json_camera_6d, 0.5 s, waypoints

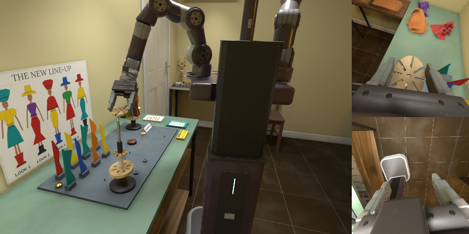R 595 -173 1275, -2 94 35, 99 6 -8, 94. L -220 -35 836, -11 87 -48, -99 -7 11, 68. Base. Camera 621, 2 -94 -35
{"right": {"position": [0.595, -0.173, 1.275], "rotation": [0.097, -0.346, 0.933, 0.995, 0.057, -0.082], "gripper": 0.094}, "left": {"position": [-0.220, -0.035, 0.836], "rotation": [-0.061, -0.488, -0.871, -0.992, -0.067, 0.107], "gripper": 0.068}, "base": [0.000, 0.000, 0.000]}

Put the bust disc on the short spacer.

{"right": {"position": [0.595, -0.173, 1.274], "rotation": [0.097, -0.346, 0.933, 0.995, 0.057, -0.083], "gripper": 0.094}, "left": {"position": [-0.225, -0.014, 0.794], "rotation": [-0.067, -0.487, -0.871, -0.991, -0.069, 0.115], "gripper": 0.058}, "base": [0.000, 0.000, 0.000]}
